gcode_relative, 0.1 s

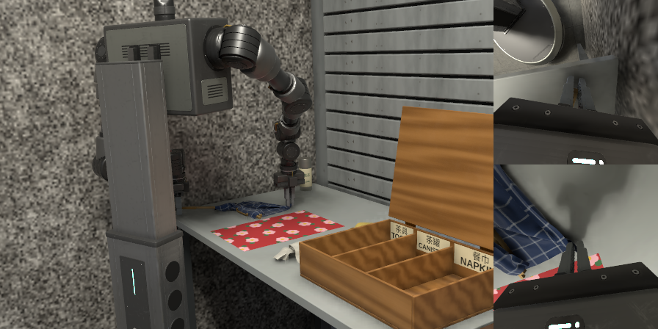R 559 -95 28, 4 4 -100, 82 -58 1, 7. L 306 249 19, 0 0 -100, 75 66 0, 9. Base. Camera -1256 -1229 639, 79 58 -21, 58 -81 -6

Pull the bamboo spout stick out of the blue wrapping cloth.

T1 G91 G1 X0.0 Y0.0 Z0.0 A0.0 B0.0 C0.0 S7.2
T2 G91 G1 X-1.7 Y0.7 Z-0.1 A0.0 B0.0 C0.3 S0.1
